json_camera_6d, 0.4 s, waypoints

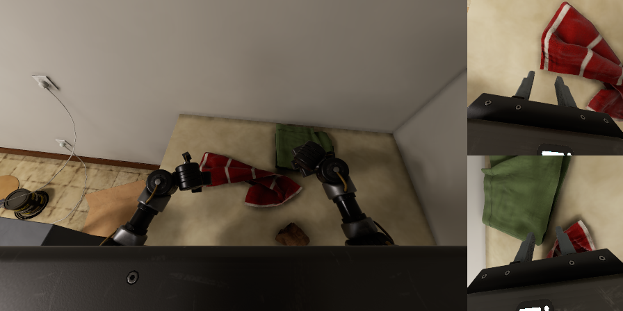R 278 38 805, 19 17 97, 36 91 -23, 42. L -137 108 786, -1 21 98, 99 -12 4, 42. Base. Head 0 58. Camera 1625, 0 -53 -85
{"right": {"position": [0.278, 0.038, 0.805], "rotation": [0.916, -0.387, -0.109, 0.355, 0.906, -0.232], "gripper": 0.042}, "left": {"position": [-0.137, 0.108, 0.786], "rotation": [-0.121, -0.971, 0.205, 0.993, -0.115, 0.036], "gripper": 0.042}, "base": [0.000, 0.000, 0.000], "head": [-0.001, 1.014]}

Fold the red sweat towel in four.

{"right": {"position": [0.285, 0.083, 0.814], "rotation": [0.920, 0.294, -0.260, -0.372, 0.863, -0.341], "gripper": 0.042}, "left": {"position": [-0.137, 0.108, 0.786], "rotation": [-0.121, -0.971, 0.205, 0.993, -0.116, 0.036], "gripper": 0.042}, "base": [0.000, 0.000, 0.000], "head": [0.001, 1.013]}
